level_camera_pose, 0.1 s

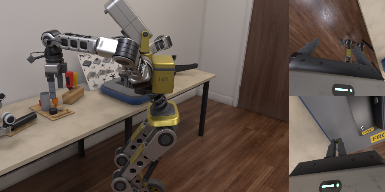R -109 746 2036, 0 100 -1, 85 0 53, 9. L -341 442 1122, 0 100 0, -3 0 100, 110. Base. Camera 1528, 1 38 93, 100 -2 0
R473686759500600499585500553009 L415610530500600500497500600110 B500500500

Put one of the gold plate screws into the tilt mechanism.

R483685767500600499592500540000
